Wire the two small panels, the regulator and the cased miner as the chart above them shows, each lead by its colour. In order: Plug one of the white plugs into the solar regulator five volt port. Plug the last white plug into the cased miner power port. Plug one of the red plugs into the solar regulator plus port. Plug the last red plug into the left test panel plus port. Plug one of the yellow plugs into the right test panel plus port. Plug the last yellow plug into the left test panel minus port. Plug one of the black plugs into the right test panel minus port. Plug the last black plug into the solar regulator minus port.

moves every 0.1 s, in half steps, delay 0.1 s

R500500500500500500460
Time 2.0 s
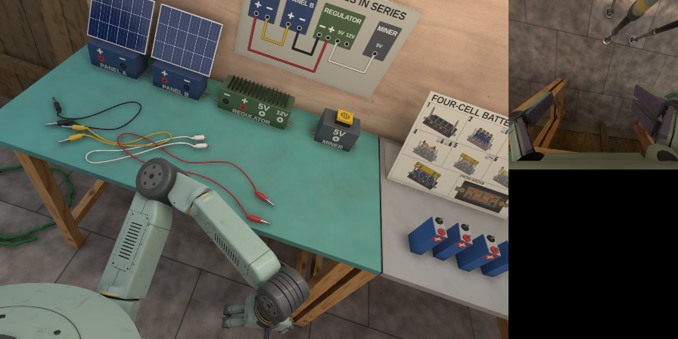C550 R542693291500600500400500507120e480650354

R497492501500500500460
R497478503500500500460
R489458511500496500460
R478438523500488500460
R460432540500476500460
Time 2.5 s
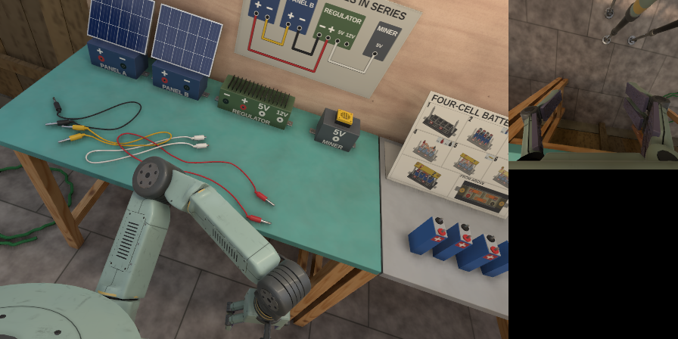C550 R539684294500600500400500503092e476647354

R444446555500466500460
R430464567500460500460
R426484572499458502460
R425496576501458503465
R422500577501458503500e385522487
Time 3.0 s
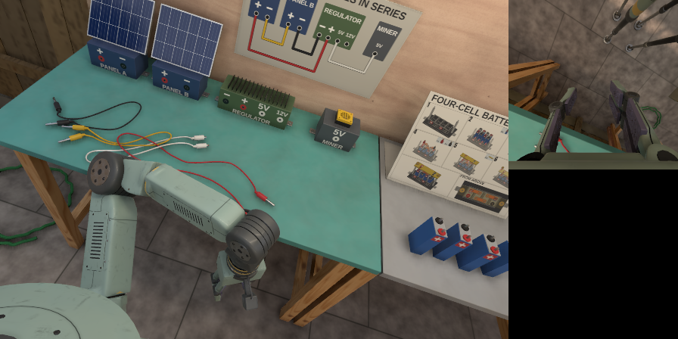C550 R521675312501600500406501467046e449649354

R420502576499458502500e374506465
R420500576500458500500e375500451
R423500575502458501500e386494440
R424500577501458503500e403500442
R425500576501458503500e414496436
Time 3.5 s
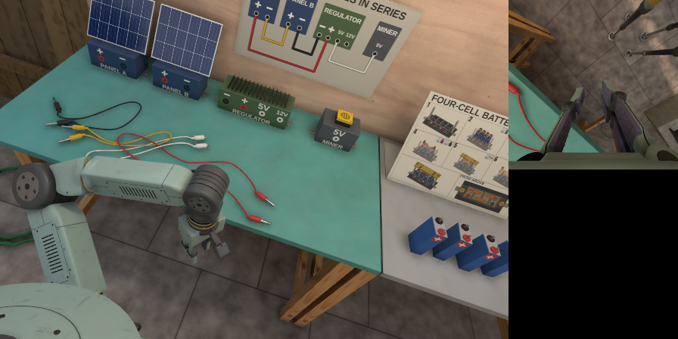C550 R500675332501600500425500433029e418651342

R422502577502458501500e422494430
R422500577502458501500e435502442
R425500576500458500500e448492441
R424502577499458502500e456482437
R423500575501458503500e468490451
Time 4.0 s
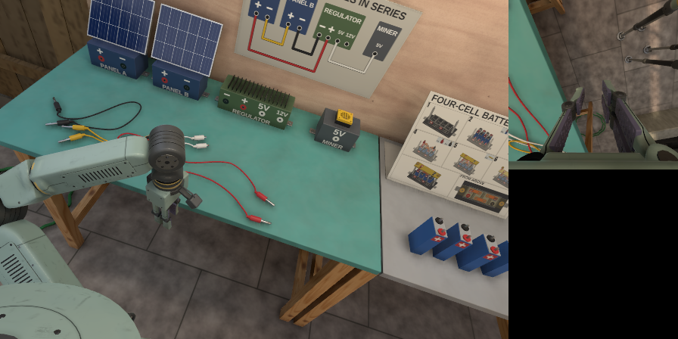C550 R479676353501600499457499410029e401649324

R425500576502458501500
R424500577502458501500
R424500577502458501500
R424500577501458503500
R424502577501458503500
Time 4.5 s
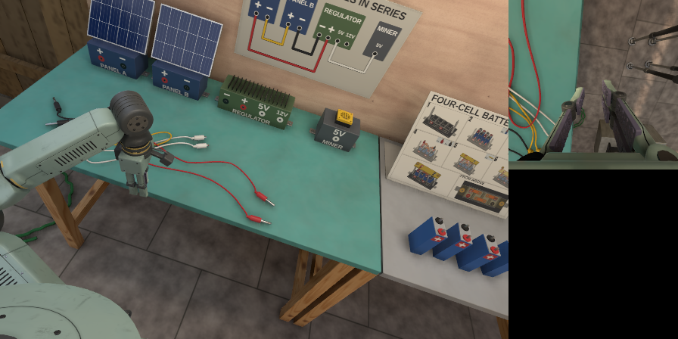C550 R458675374501600499496499400029e396650319

R424504577502458501500
R428508573502460501500
R434512569502464501500
R447516557503476503500
R468518537503488503500
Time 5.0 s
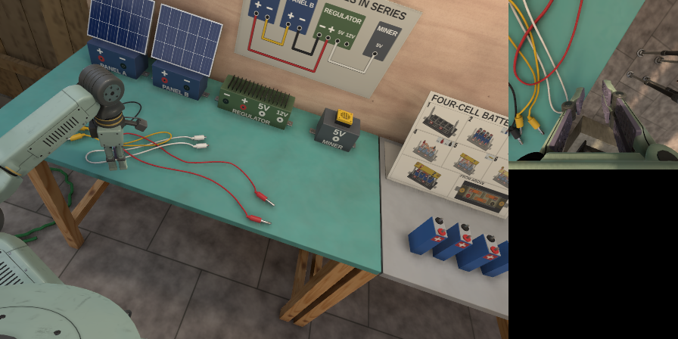C550 R439678392501600499529499404029e396651320

R486512518
R497506507
hold
R502500501
hold
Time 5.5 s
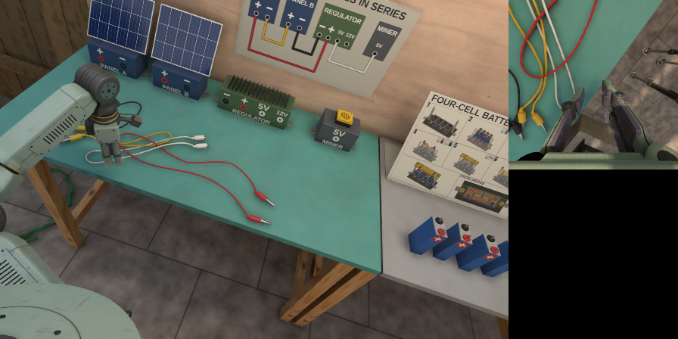C550 R437679394500600500531500405029e397651321

B502498500
B507493500
B514486500
B520480500
B526474500
B531469500
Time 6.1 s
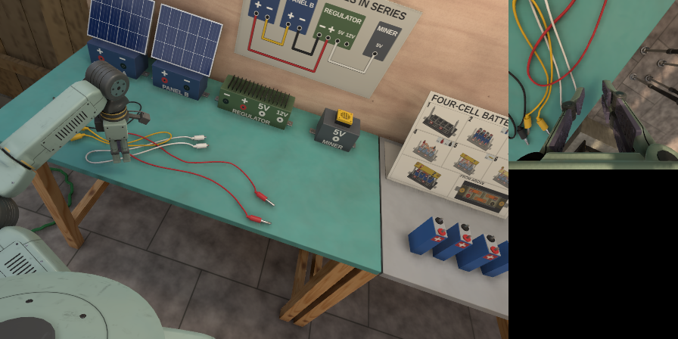C550 R446679402500600500530500405029e406651328

B534465500
B538462499
B540460499
B540460500
B539461500
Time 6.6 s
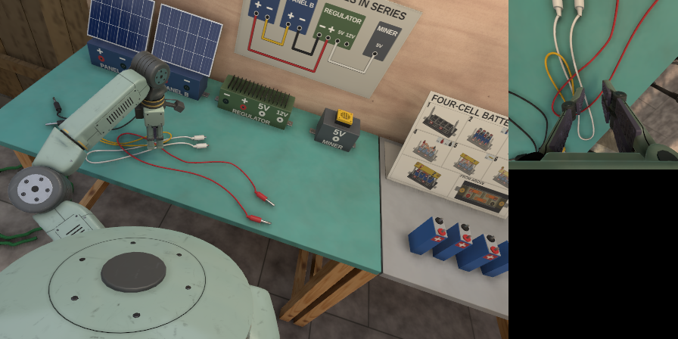C550 R466680419500600500530500405029e428651348

B538462500
B535465500
B530469500
B525474500
B520480500
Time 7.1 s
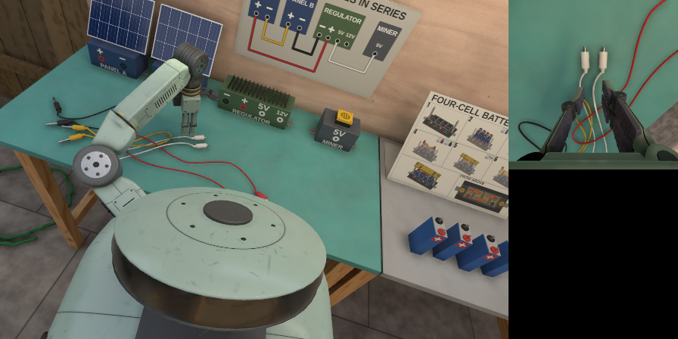C550 R487680437500600500530500405029e447651364

B514487500
B507493500
hold
hold
hold
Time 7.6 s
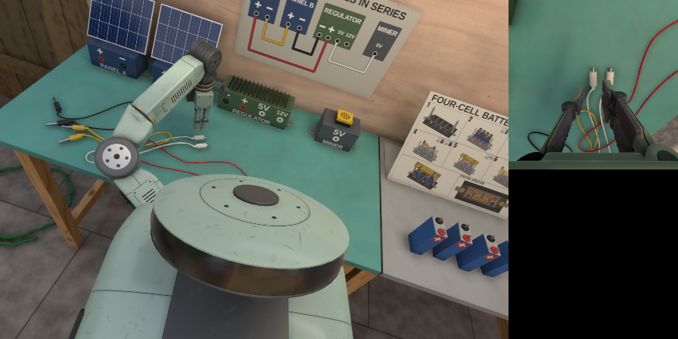C550 R492679441500600500530500405029e451651368

hold
hold
hold
R500502500
R500508500
R500518500
